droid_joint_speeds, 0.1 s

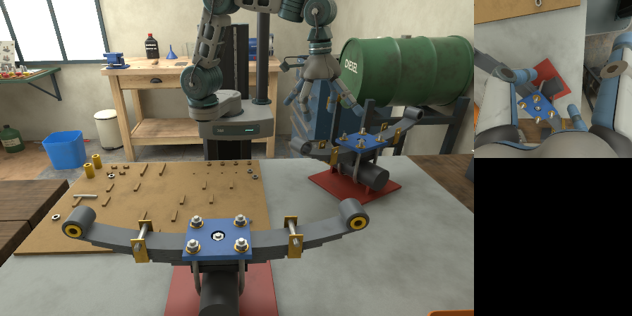R joints 25 -88 13 93 7 68 -71, 410 285 208, 9 8 -99, -62 79 1, 89, tips 0 -52 158, 124 0 138, 0 56 158, -124 0 138. Torso joints 591. Base. Camera 1216 36 487, -89 1 -46, 2 100 -2

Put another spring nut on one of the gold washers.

[0.47, -0.27, -0.45, 0.70, -0.05, -0.21, -0.06, 0.57, 0.000, 0.043, 0.000, 0.000, 0.000, 0.000, 0.000, -0.032, 0.000, 0.000, 0.000, 0.000, 0.000, 0.000, 0.000, 0.00]
